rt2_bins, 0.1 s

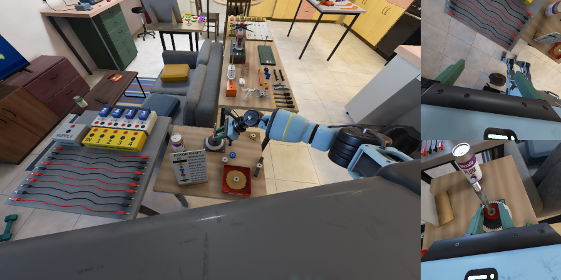R 579 -106 93, 21 71 -67, 96 -29 0, 33. L 309 430 510, 0 0 -100, 0 -100 0, 110. Base. Head -9 55. Camera 170 -12 653, 57 -9 -82, -16 -99 0

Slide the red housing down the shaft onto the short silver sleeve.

0 128 128 128 128 128 129 128 128 128 128 128 128 128 0 128 128 128 128 128
